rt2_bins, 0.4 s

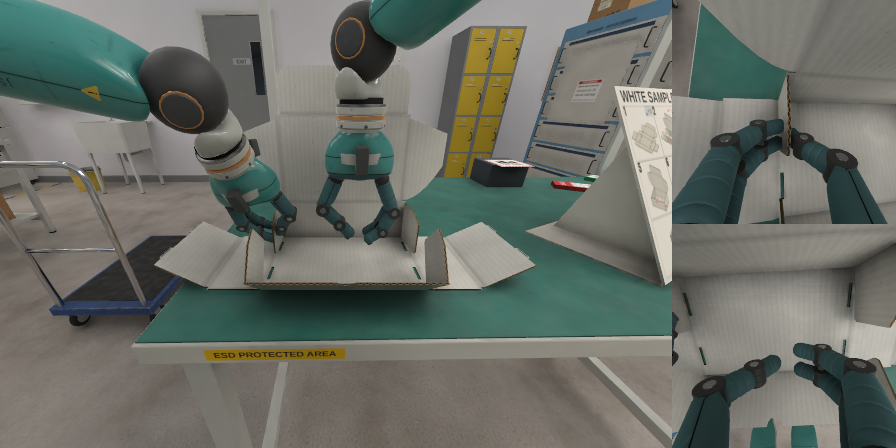R 528 -31 65, 2 0 -100, -1 -100 0, 12, tips 0 -12 138, 12 18 142, -12 18 142. L 574 105 47, 49 -15 -86, -7 -99 13, 0, tips 0 7 145, 12 -6 144, -12 -7 147. Base. Head 0 26. Camera 198 0 239, 90 0 -43, 0 -100 0

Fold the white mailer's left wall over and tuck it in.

0 124 119 146 148 123 129 183 128 108 137 128 143 134 128 143 134 128 127 127 128 128 128 255 128 128 128 128 128 128 128 128 128 128 128 128 128 128
